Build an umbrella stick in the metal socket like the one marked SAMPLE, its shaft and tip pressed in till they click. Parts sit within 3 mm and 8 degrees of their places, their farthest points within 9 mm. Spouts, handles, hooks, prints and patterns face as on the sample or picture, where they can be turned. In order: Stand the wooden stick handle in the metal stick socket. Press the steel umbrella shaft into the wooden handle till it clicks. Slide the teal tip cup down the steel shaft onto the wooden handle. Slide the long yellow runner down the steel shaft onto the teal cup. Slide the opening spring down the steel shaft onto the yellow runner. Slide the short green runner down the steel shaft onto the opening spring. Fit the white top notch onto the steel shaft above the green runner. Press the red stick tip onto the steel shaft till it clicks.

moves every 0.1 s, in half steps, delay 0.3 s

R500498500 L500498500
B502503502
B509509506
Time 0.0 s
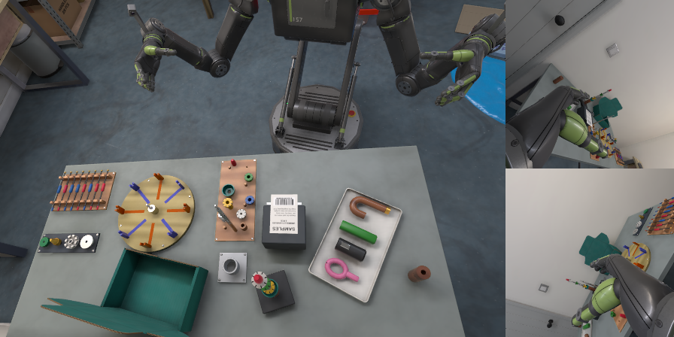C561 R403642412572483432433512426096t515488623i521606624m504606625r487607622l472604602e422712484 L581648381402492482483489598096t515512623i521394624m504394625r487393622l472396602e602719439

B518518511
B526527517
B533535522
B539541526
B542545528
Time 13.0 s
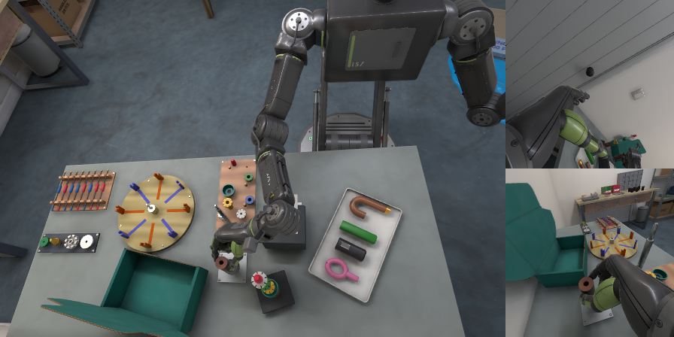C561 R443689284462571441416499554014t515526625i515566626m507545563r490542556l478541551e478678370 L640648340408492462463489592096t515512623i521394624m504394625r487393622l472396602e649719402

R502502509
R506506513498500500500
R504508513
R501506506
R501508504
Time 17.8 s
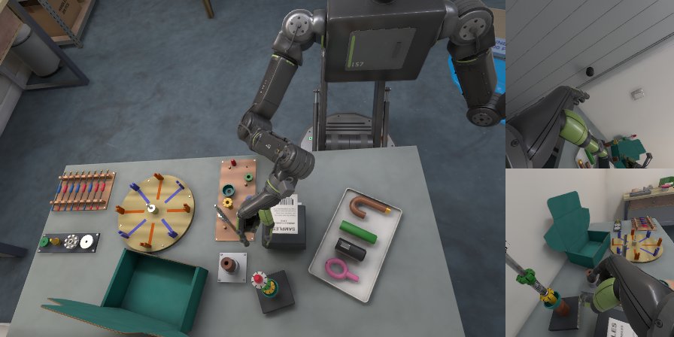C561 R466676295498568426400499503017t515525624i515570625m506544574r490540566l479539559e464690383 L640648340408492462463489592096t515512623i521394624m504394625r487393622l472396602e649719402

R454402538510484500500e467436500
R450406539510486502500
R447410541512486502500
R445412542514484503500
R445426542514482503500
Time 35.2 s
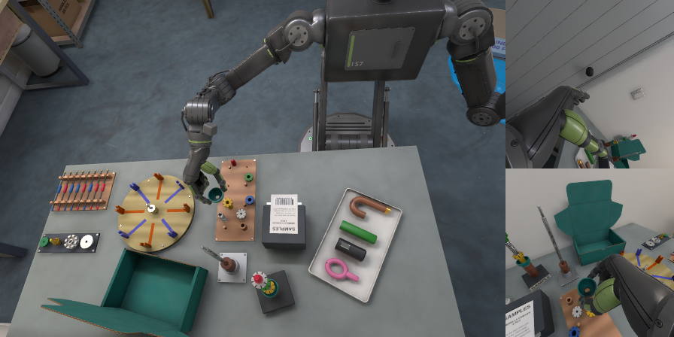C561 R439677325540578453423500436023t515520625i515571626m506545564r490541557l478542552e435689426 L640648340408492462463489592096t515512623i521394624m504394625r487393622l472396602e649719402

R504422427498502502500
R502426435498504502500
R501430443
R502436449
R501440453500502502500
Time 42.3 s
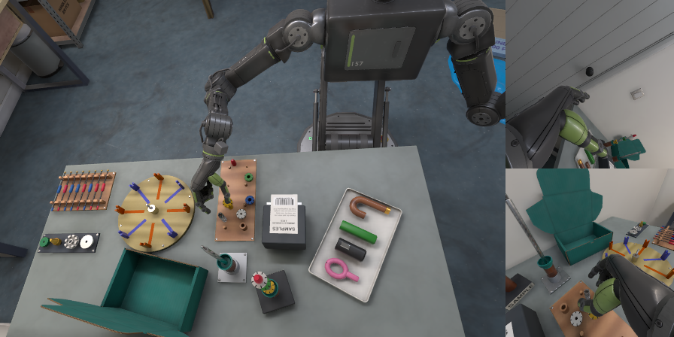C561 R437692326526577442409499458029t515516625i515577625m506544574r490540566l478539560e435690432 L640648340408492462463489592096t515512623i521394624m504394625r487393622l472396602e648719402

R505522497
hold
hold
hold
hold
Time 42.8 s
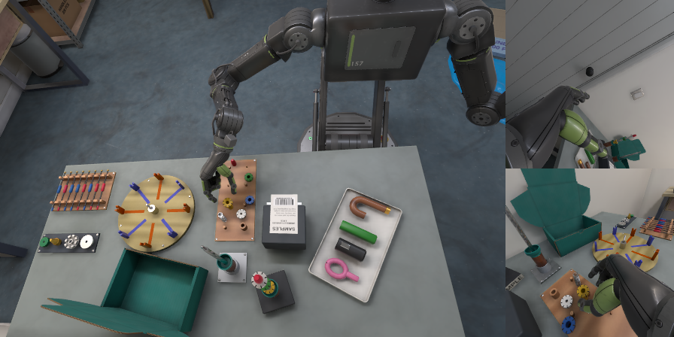C561 R440699334523577440407500464030t515516625i515577625m506544574r490540566l478539560e436694441 L640648340408492462463489592096t515512623i521394624m504394625r487393622l472396602e648719402

R500498498
R501500496
hold
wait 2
R503508496
R504518491t500506500i500495500
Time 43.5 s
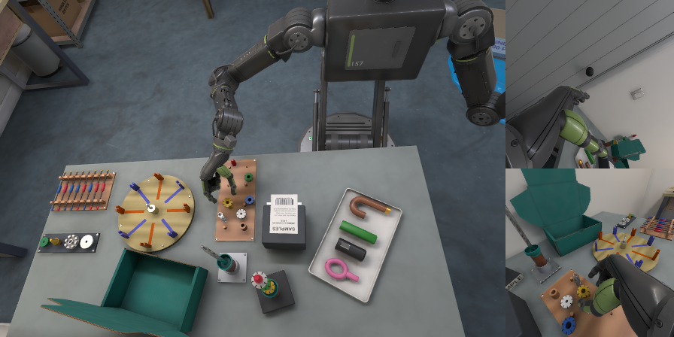C561 R439700334523577440407500464030t515516625i515577625m506544574r490540566l478539560e436694440 L640648340408492462463489592096t515512623i521394624m504394625r487393622l472396602e648719402

R504522489
R504520491i500495500
R503520493t500505500i500495500
R503514494t500505500i500495500
R503508496i500495500
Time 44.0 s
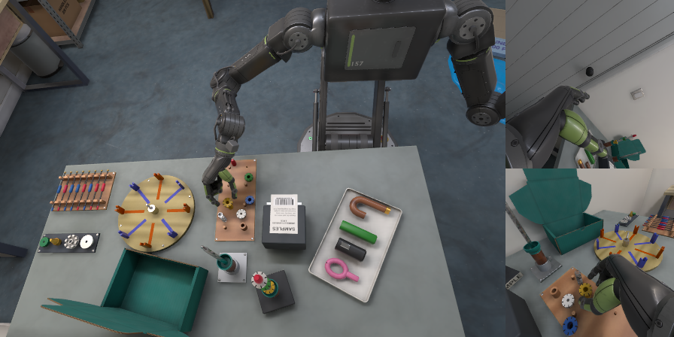C561 R440703332523577440407500464023t515520625i515573625m506544574r490540566l478539560e437696440 L640648340408492462463489592096t515512623i521394624m504394625r487393622l472396602e648719402

Rt500505500i500495500
Rt500505500i500495500
Rt500501500i500499500
Rt500504499i500495499m500500499r500500499l501500499
Rt500507498i501493498m500500497r500500497l501500497
hold
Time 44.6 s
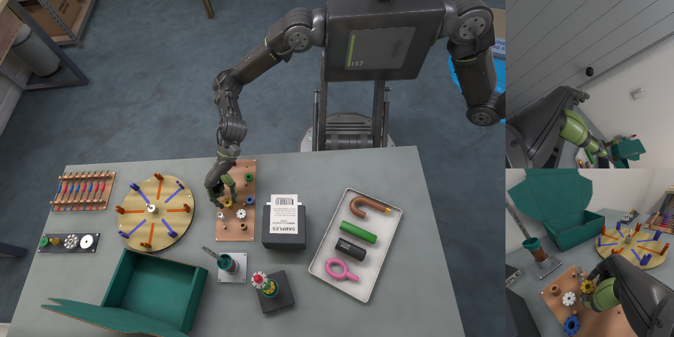C561 R441706331523577440407500464014t515526625i515567626m506544574r490540566l478539560e439698439 L640648340408492462463489592096t515512623i521394624m504394625r487393622l472396602e648719402

Rt500509498i501492498m500500497r500500497
R500496500m500500497r500500497l501500497
R500480500t501508498m500500497
R500460498m500500497r500500497
R500446490500498500500m500500497r500500497l500501498e484474479
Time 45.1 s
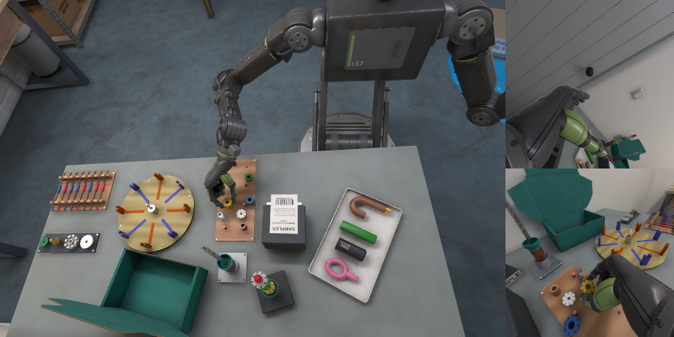C561 R441706331523577440407500464013t515527624i515566625m507544571r490540563l479539557e439698439 L640648340408492462463489592096t515512623i521394624m504394625r487393622l472396602e648719402

R498438479500496500500
R497426465500492500500m500500497r500501498l500501498
R499416453500490498500
R498412447500490500500
R498412445500490500500
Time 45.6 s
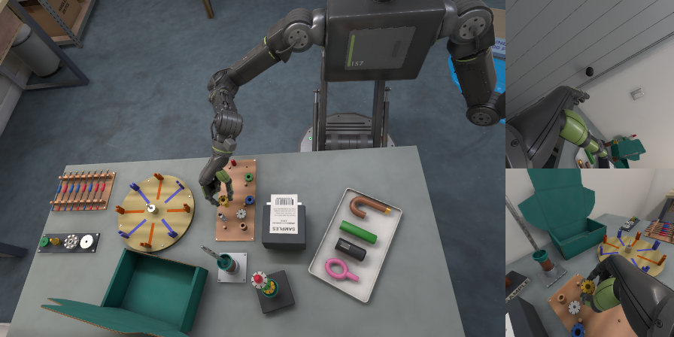C561 R440694328524577441408500462013t515527624i515566625m507544567r490540559l479540553e436693434 L640648340408492462463489592096t515512623i521394624m504394625r487393622l472396602e648719402

R496410446498490500500m500501500r500502499l500501499
R496410446498488500500
R498410447498490500500
R498412447498490502500
R497416451500490502500
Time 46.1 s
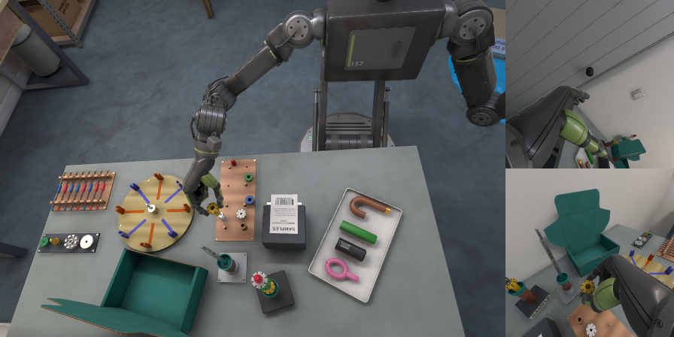C561 R439671314530577443411500454013t515527624i515566625m507544565r490542558l479541552e437684413 L640648340408492462463489592096t515512623i521394624m504394625r487393622l472396602e648719402

R498420455500492500500
R498426457498492500500
R497432461498492502500
R499438465498494502500
R500444469498496500500
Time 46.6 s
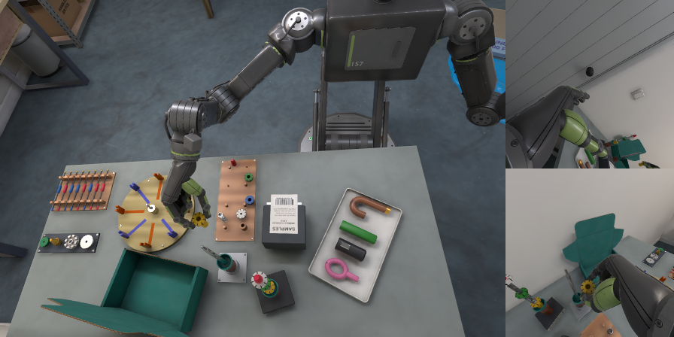C561 R439649300535577447416501446013t515527624i515566625m507545565r490543557l478541552e443669393 L640648340408492462463489592096t515512623i521394624m504394625r487393622l472396602e648719402

R500456478500496500500
R499470485
R499484494
R500494500498500500500
hold
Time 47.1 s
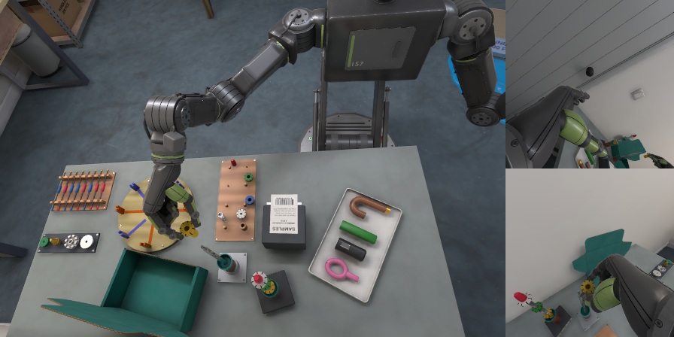C561 R438635291538577449419501441013t515527624i515566625m507545565r490543557l478541552e450654383 L640648340408492462463489592096t515512623i521394624m504394625r487393622l472396602e648719402

hold
hold
hold
R499496504
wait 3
R507500493500500502500
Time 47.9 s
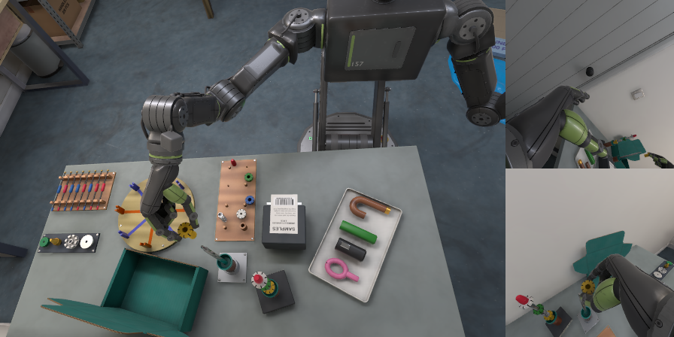C561 R438634291538577448419500441013t515527624i515566625m507545565r490543557l478541552e450652383 L640648340408492462463489592096t515512623i521394624m504394625r487393622l472396602e648719402

R515500485
R520500481502500502500
R518500483
R515502487500500502500
R510502490
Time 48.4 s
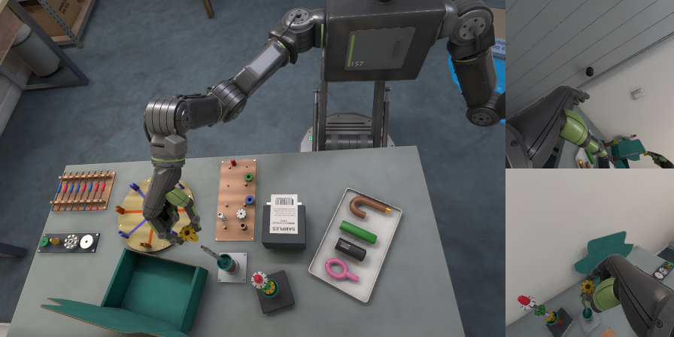C561 R440634289537577449419500441013t515527624i515566625m507545565r490543557l478541552e452652382 L640648340408492462463489592096t515512623i521394624m504394625r487393622l472396602e648719402

R507504495500500502500
R502506500
R500510502
R500514502
R500518502
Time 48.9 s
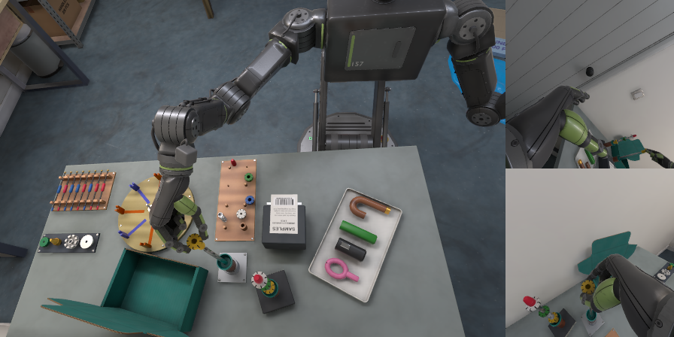C561 R443636285536578449419498441013t515527624i515566625m507545565r490543557l478541552e454652379 L640648340408492462463489592096t515512623i521394624m504394625r487393622l472396602e648719402

R500522502
R500530502
R500536502
R499540504
R499542504
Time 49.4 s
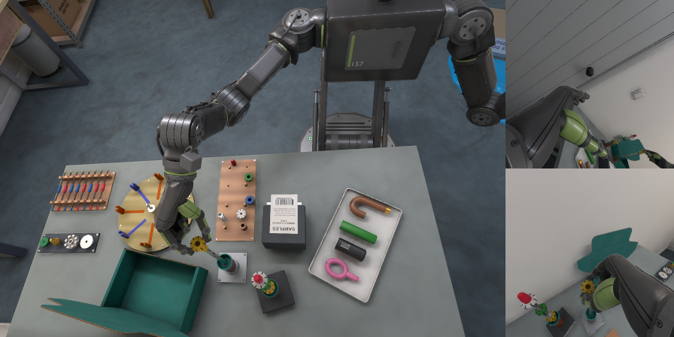C561 R443641285536578449419498441013t515527624i515566625m507545565r490543557l478541552e453656380 L640648340408492462463489592096t515512623i521394624m504394625r487393622l472396602e648719402

R502546502e489532516
R502552500
R500560502
R500566502
R500574502
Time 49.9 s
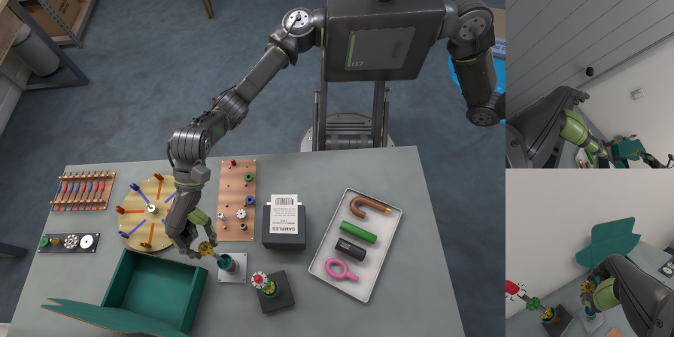C561 R443653285536578449419498441013t515527624i515566625m507545565r490543557l478541552e451664383 L640648340408492462463489592096t515512623i521394624m504394625r487393622l472396602e648719402

R500576502
R500568502
R499560504
R500548502
R500536502
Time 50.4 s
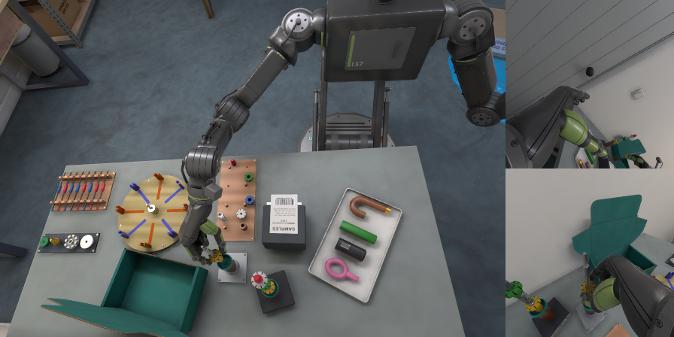C561 R443673285536578449420498441013t515527624i515566625m507545565r490543557l478541552e449676389 L640648340408492462463489592096t515512623i521394624m504394625r487393622l472396602e648719402

R502526502
R502520502
R502510502
hold
R500498502
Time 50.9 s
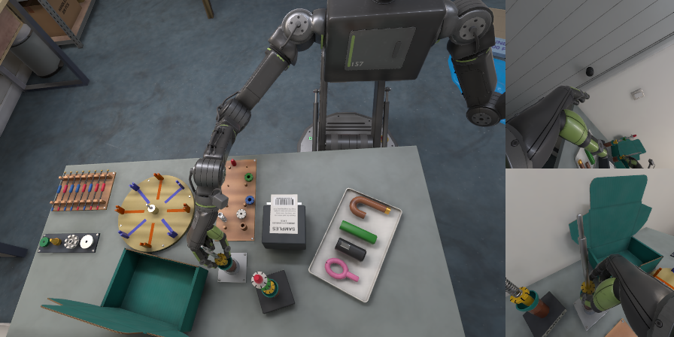C561 R443684285536578449420498440013t515527624i515566625m507545565r490543557l478541552e449683392 L640648340408492462463489592096t515512623i521394624m504394625r487393622l472396602e648719402

hold
Rt500506499i501494499
Rt500502500i500498500
R500500502t500499500i500501500
Rt500497500i500503500
Rt500495500i500505500
Rt500490500i500510500m500499504r500500503l500500502
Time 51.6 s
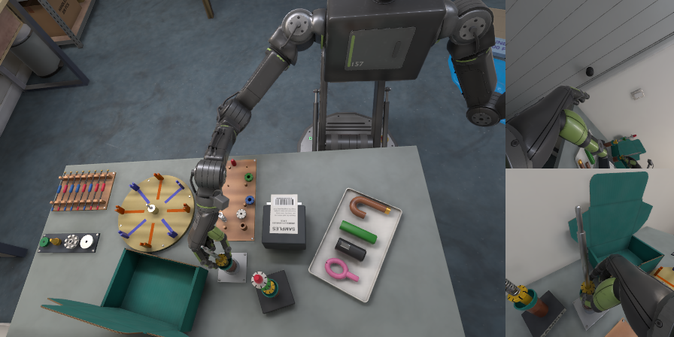C561 R443686285536578449420498440014t515527625i515567626m507545565r490543557l478541552e449684393 L640648340408492462463489592096t515512623i521394624m504394625r487393622l472396602e648719402

Rt500492500i500507500m500500506r500500504l500499503
Rt500495500m500500506r500499503
Rm499500505r499499502l501497504
R499496504m499499504r500497504l501498503
R491490515r500498504l501499503
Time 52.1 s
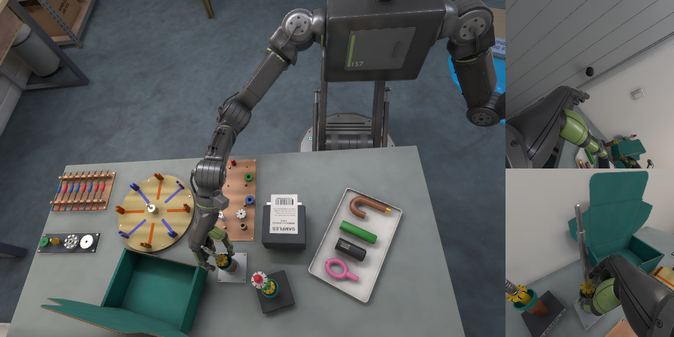C561 R443686285536578449420498440028t515517625i515576626m507544569r490542560l478541554e449684393 L640648340408492462463489592096t515512623i521394624m504394625r487393622l472396602e648719402

R482482529t500506500i500494500r500499504l500500503e477494522
R471474543e469492535
R465476554500502498500
R471490564498502498500i500497499
R480514572498504498500t501507499i501492499m500500498r500501498l500501498
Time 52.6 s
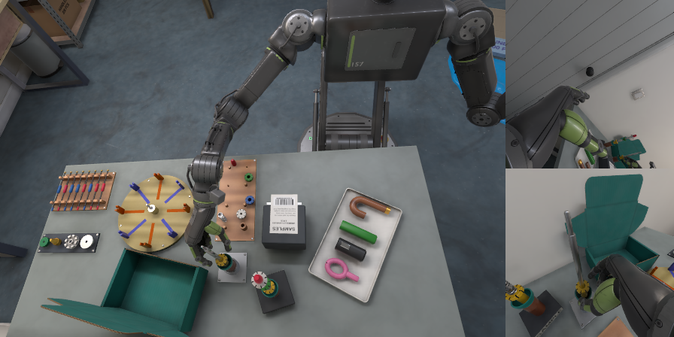C561 R440684289536578449420498441024t515519625i515574626m506543574r490540565l479539559e447684395 L640648340408492462463489592096t515512623i521394624m504394625r487393622l472396602e648719402

R485532579498506498500t500502499i500497499m501500500r500501500l500501500
R488544583498506498500t500506499i500494499m500500498r500500498l500501499
R492548586498506498500t499498501i499503501m500500502r500500501l501500501
R494548582498506498500t500498501
R498548565500506498500
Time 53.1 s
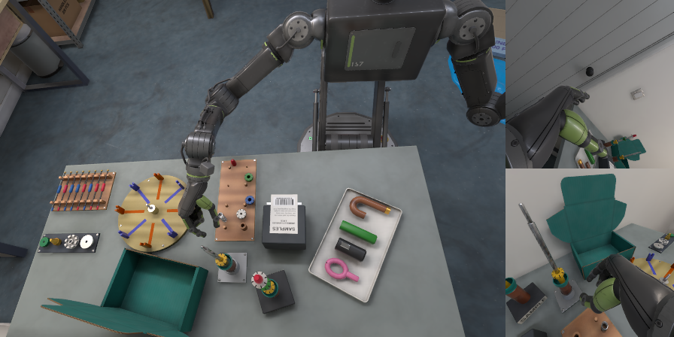C561 R434687307535577447417499444014t515526624i516567625m506543573r490541565l478539559e438686412 L640648340408492462463489592096t515512623i521394624m504394625r487393622l472396602e649719402

R502548545500504498500i500501500e497504560
R504542519e502508533
R506534501
R505522497
R502508498
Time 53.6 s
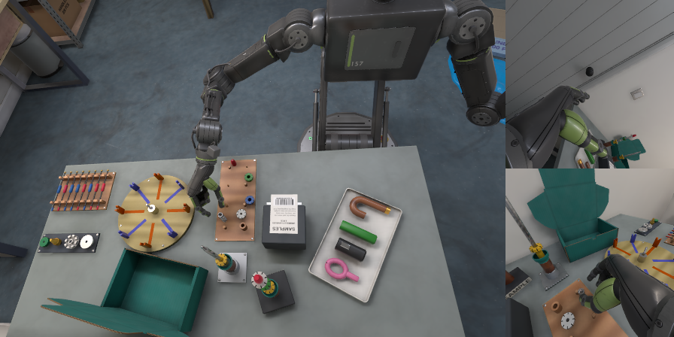C561 R433700324534576444415499448017t515524625i515570626m506543574r490541566l479539559e434689436 L640648340408492462463489592096t515512623i521394624m504394625r487393622l472396602e648719402

hold
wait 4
R500498498
hold
R500498500500502500500
hold
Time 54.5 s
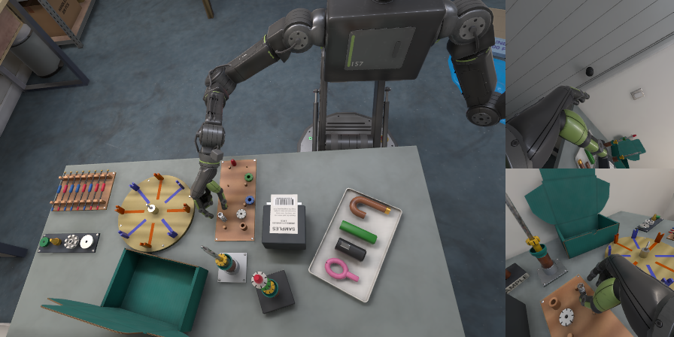C561 R434703324534576444415500447017t515524625i515570626m506543574r490541566l479539559e435691437 L640648340408492462463489592096t515512623i521394624m504394625r487393622l472396602e648719402

R502498500
R504504499
R507514493
R508520491t500506500i500494500
R508522491
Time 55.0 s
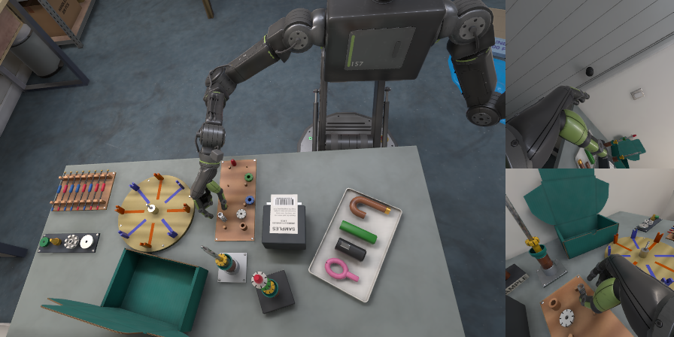C561 R434703323534576444414500448017t515524625i515570626m506543574r490541566l479539559e435691437 L640648340408492462463489592096t515512623i521394624m504394625r487393622l472396602e648719402

R505520493t500506500i500494500
R505516493t500505500i500494500
R503510494t500505500i500494500
Rt500505500i501494500
Rt500505500i501494500
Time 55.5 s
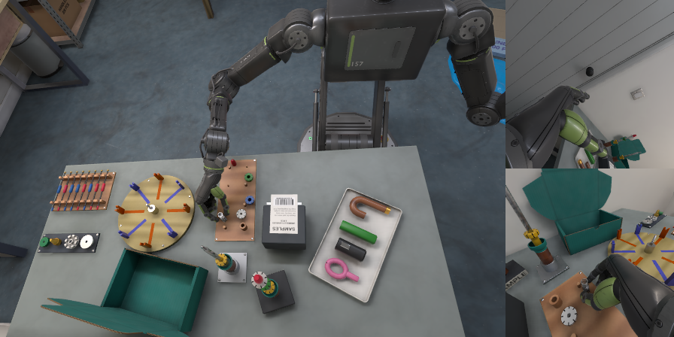C561 R436709321534576444414500448008t515530625i515564626m506543574r490541566l479539559e437694435 L640648340408492462463489592096t515512623i521394624m504394625r487393622l472396602e648719402

Rt500504499i501495499m500500499
Rt500508497i501492497m500500497r500500498l500500498
Rr500500497
Rt500511497i501490497m500500497l500500497
Rt501510498m500500497r500500497
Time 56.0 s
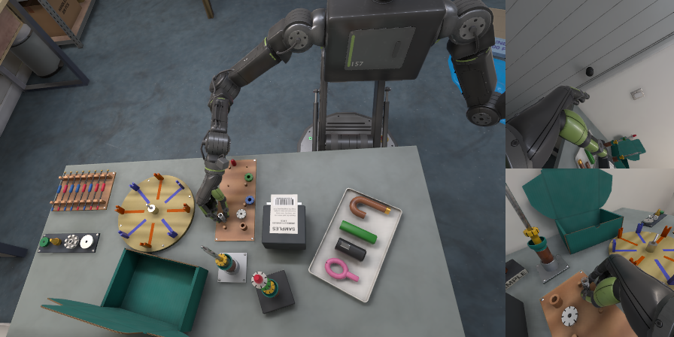C561 R436710321534576444414500448003t515533625i516559626m506543574r490541566l479539559e437695435 L640648340408492462463489592096t515512623i521394624m504394625r487393622l472396602e648719402

Rm500500497r500500497l501501498
R502488500m500500497l501501498
R502468500m500500497r500500497l500501498
R501446494
R501432484m500500497r500501498l500500498
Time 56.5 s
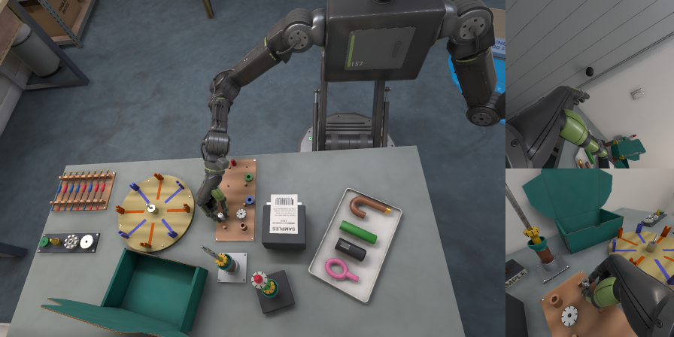C561 R436710321534576444414500448002t515534625i516559626m506544569r490540561l479540556e437695435 L640648340408492462463489592096t515512623i521394624m504394625r487393622l472396602e648719402

R503420472
R505408462500498500500
R506402456m500501499r499501499l500501499
R506402456
R506402456
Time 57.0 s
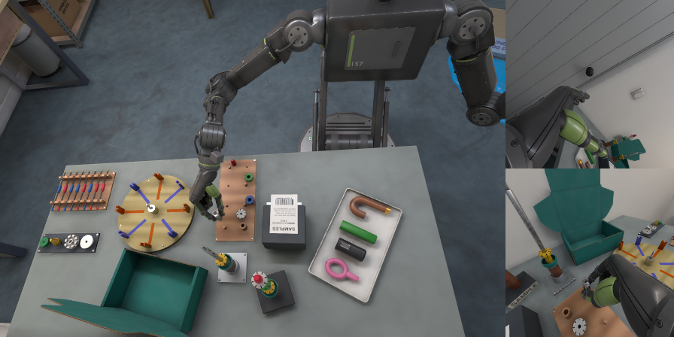C561 R436693317534576444414500448002t515534625i516559626m506544566r490541558l479540553e436691428 L640648340408492462463489592096t515512623i521394624m504394625r487393622l472396602e648719402

R506400456
R506402456
R506406458
R505410462
R505416464
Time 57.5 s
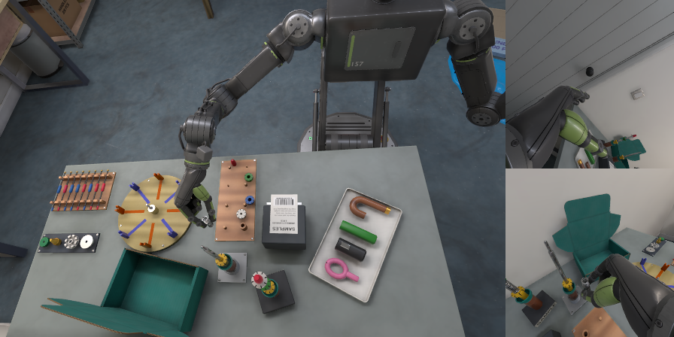C561 R437667305534576444415500448003t515534625i516559626m506545565r490542558l478541552e438681406 L640648340408492462463489592096t515512623i521394624m504394625r487393622l472396602e648719402

R506424469
R506430471500500502500
R505442476
R503458484
R500474492
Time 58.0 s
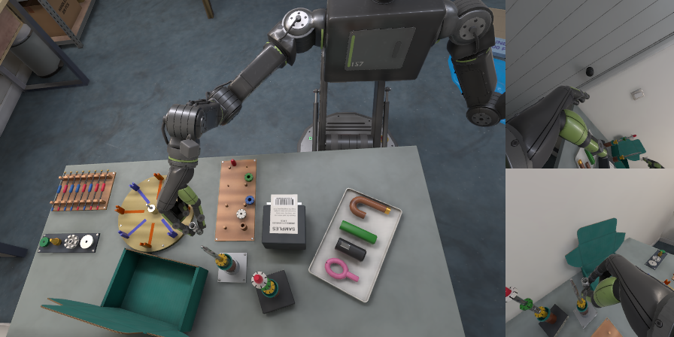C561 R439645295534576444414500448003t515534625i516559626m506545565r490542558l478541552e445666389 L640648340408492462463489592096t515512623i521394624m504394625r487393622l472396602e648719402

R500488498t502510497
hold
hold
hold
hold
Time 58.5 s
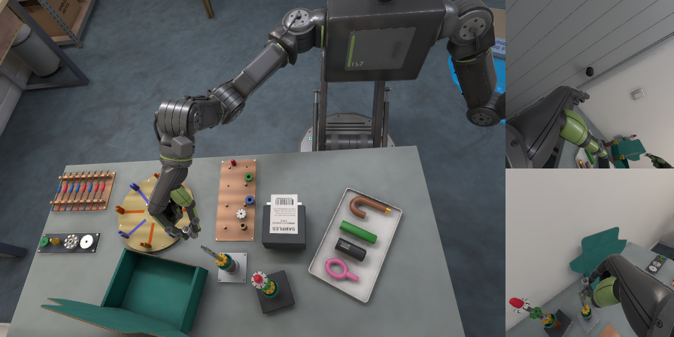C561 R439638291533576444414500448003t515534625i516559626m506545565r490542558l478541552e449657384 L640648340408492462463489592096t515512623i521394624m504394625r487393622l472396602e648719402

R499496504
R499496506
hold
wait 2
R508500489498500500500
R517502477
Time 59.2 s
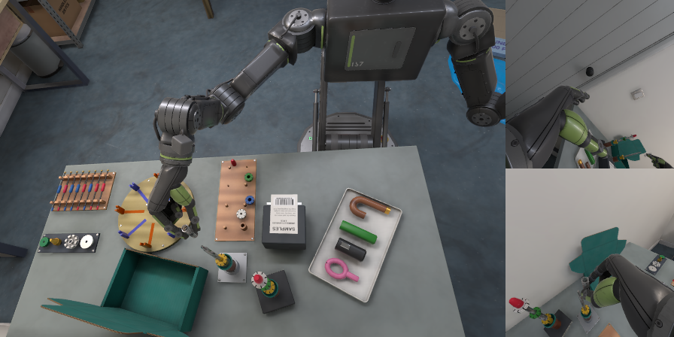C561 R439638292533576444414499448002t516534625i516559626m506545565r490542558l478541552e449657384 L640648340408492462463489592096t515512623i521394624m504394625r487393622l472396602e648719402

R519502475498500500500
R516502481496500499500
R508504491
R502506498
R500508502
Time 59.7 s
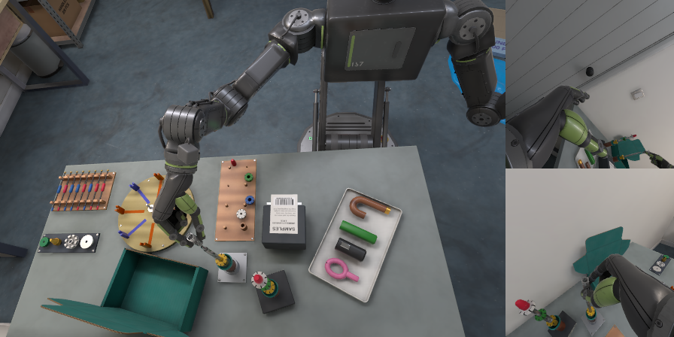C561 R442638287534575443414499448002t516534625i516559626m506545565r490542558l478541552e451657382 L640648340408492462463489592096t515512623i521394624m504394625r487393622l472396602e648719402

R500514502
R500520502e492514509
R500524502e490516512
R501530504
R501538504
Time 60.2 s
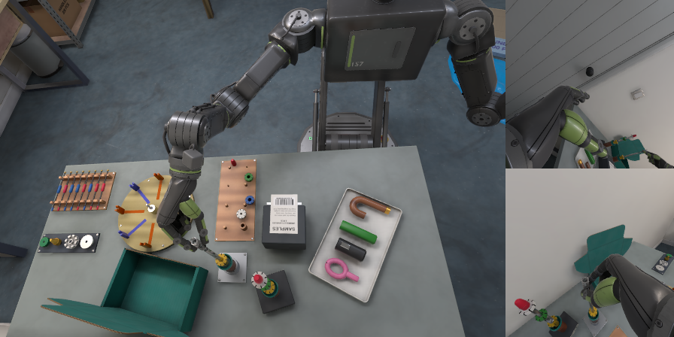C561 R443642286534574442414499448002t516534625i516559626m506545565r490542558l478541552e452659382 L640648340408492462463489592096t515512623i521394624m504394625r487393622l472396602e648719402

R500542502
R500548502
R500556502
R500566502
R502572502
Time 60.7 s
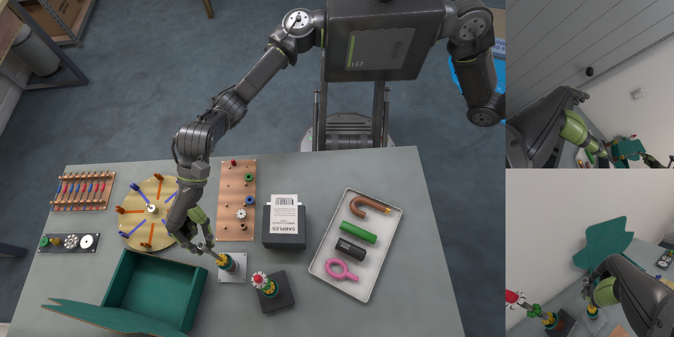C561 R443652286534574442415499448002t516534625i516559626m506545565r490542558l478541552e449666385 L640648340408492462463489592096t515512623i521394624m504394625r487393622l472396602e649719401

R502572502
R500560502
R500544502
R502532502
R502522502
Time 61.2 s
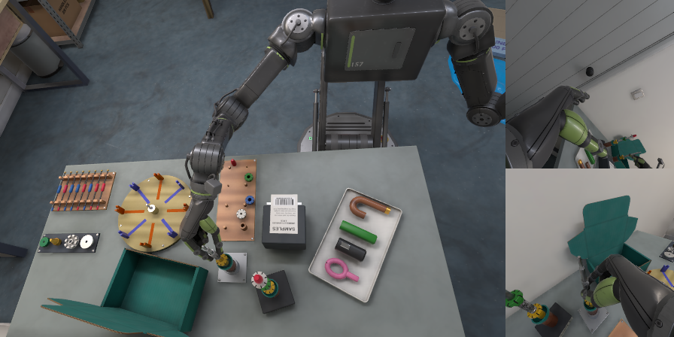C561 R443671286534574442415499448002t516534625i516559626m506545565r490542558l478541552e448677390 L640648340408492462463489592096t515512623i521394624m504394625r487393622l472396602e649719401

R500510502
hold
hold
hold
R502500502t500505499i501495499
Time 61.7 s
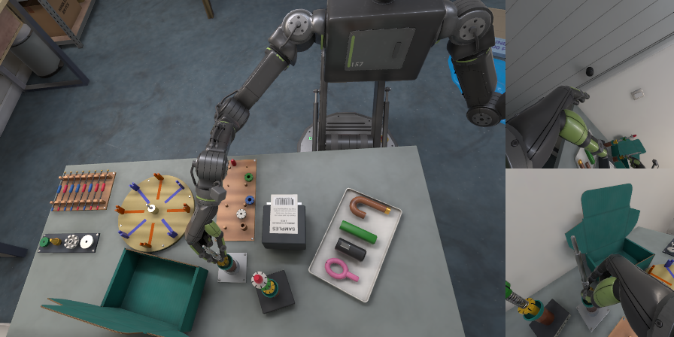C561 R443678286534574442415499448002t516534625i516559626m506545565r490542558l478541552e448682393 L640648340408492462463489592096t515512623i521394624m504394625r487393622l472396602e649719401

Rt501500500i500499500
Rt500498500i500502500
R500498502t500496500i499504500
Rt500491499i499510499m500500502r500500502l500500502
Rt499491499i499510499r500500503l500499504
Rt500494499i500506499m500498505r500499504
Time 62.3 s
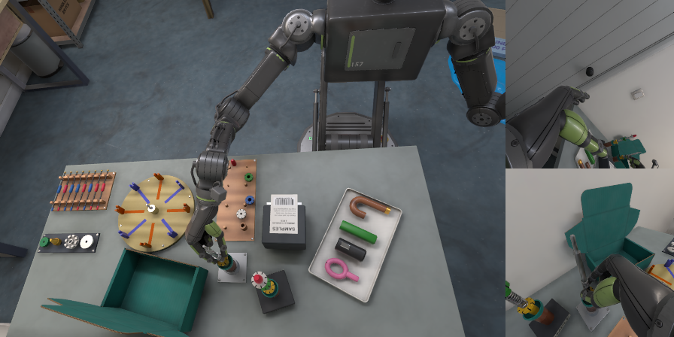C561 R443678286534574442415499448005t516532625i516560626m506545565r490542558l478541552e448682393 L640648340408492462463489592096t515512623i521394624m504394625r487393622l472396602e649719401

Rt499498500m500498505r500500504l501497504
Rm500500503l501498503
Rt500501500m500500502r500500502l501499503
Rm500500502r500500502
Rm500500502
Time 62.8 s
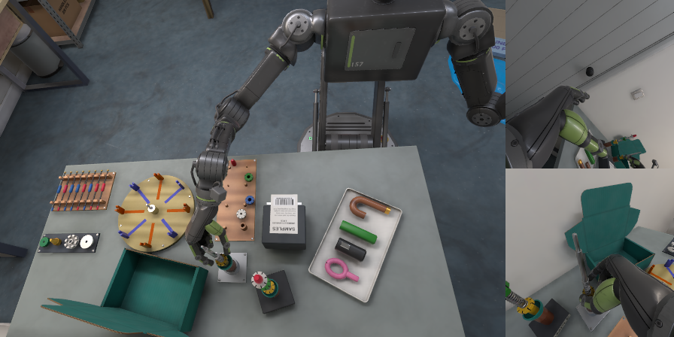C561 R443678286534574442415499448017t515524624i515570625m506543570r490541562l478539557e448682393 L640648340408492462463489592096t515512623i521394624m504394625r487393622l472396602e649719401

Rm500500502
Rm500500502r500499501
R496494509t500492500i500507500m500500502
R487486524
R480478541r500499501e474492532
R475474556500500500500
R480484572502504502500
R498504585507506503500
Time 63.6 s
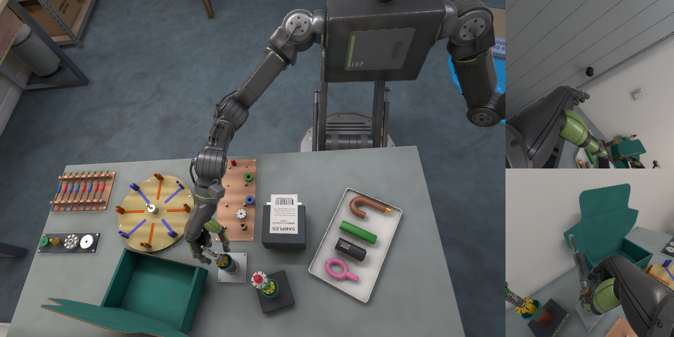C561 R442677288534574442415499448024t515519624i515575625m507543574r490541565l479539559e447682395 L640648340408492462463489592096t515512623i521394624m504394625r487393622l472396602e649719401

R515520592511508504500
R527532595511510504500
R531538594513512505500
R533538594513512505500e477496567
R533538592513512505500e477490567
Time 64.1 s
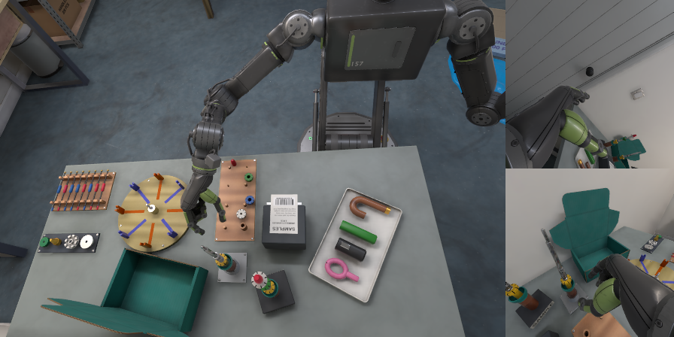C561 R439677308529578444412499452028t515517624i515577625m507543574r490540566l479539559e438683410 L640648340408492462463489592096t515512623i521394624m504394625r487393622l472396602e648719402

R533540592514510503500
R531540594514510503500
R531540594516512503500
R532544588516512503500
R530550579514510503500
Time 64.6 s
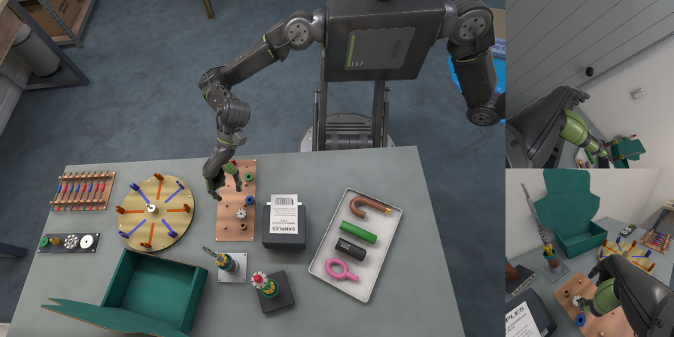C561 R447687333520584450408499462028t515517624i515577625m507543574r490540566l479539559e432682428 L640648340408492462463489592096t515512623i521394624m504394625r487393622l472396602e648719402

R523550559510508502500
R514546531506506501500e503504517
R508534510
R504516501
hold
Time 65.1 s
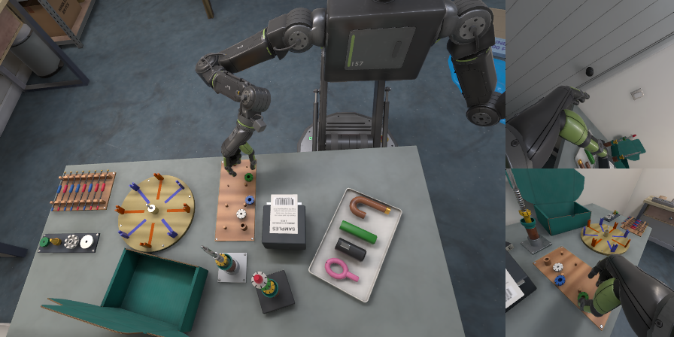C561 R454700355513590458404500470028t515517624i515577625m507543574r490540566l479539559e429680442 L640648340408492462463489592096t515512623i521394624m504394625r487393622l472396602e648719402

hold
R498498498502500500500
hold
R500504498
R501516496
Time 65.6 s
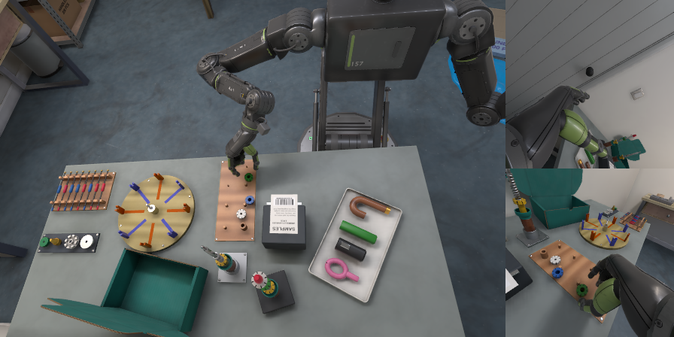C561 R456705356512590459404500472028t515517624i515577625m507543574r490540566l479539559e430681443 L640648340408492462463489592096t515512623i521394624m504394625r487393622l472396602e648719402

R500524492t500506500i500495500
R500526492
R501522494i500495500
R501518494t500504500i500495500
R501514496t500504500i500495500
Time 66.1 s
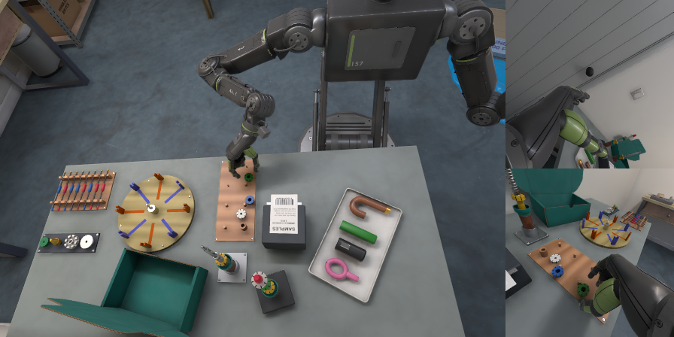C561 R455708355512591460404500472027t515518624i515576625m507543574r490540566l479539559e430683442 L640648340408492462463489592096t515512623i521394624m504394625r487393622l472396602e648719402

Ri500495500
Rt500504500i500495500
R502498498t500504500i500495500
Rt500504500i500497500
Rt500503499i500496499r500500499
